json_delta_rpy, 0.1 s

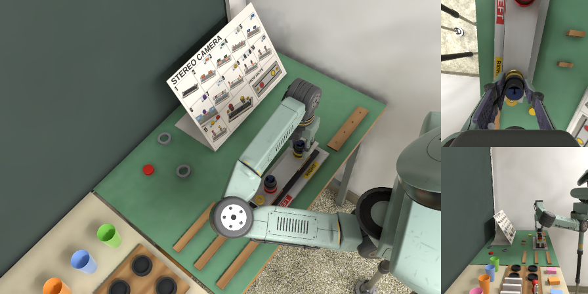R 487 -221 925, 0 0 -100, 98 -18 0, 35. Base. Camera 323 447 2007, 30 -45 -84, -91 -40 -11

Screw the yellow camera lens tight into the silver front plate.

{"arm": {"rotation": {"roll": 0.0, "pitch": 0.0, "yaw": -12.2}, "grip": 0.21}}
